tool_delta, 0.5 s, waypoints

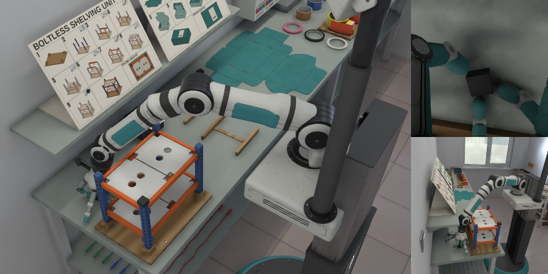R -371 1410 1135, -19 98 -2, 98 19 10, 44, tips 0 -30 133, 113 -36 129, 18 24 133, -18 24 132, -112 -37 129. Base. Camera 1417, 1 70 72, 100 -1 0

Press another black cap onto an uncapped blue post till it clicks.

R500500500500500500466t500516500i500500500m491487500r509488500l500500500 B500500500
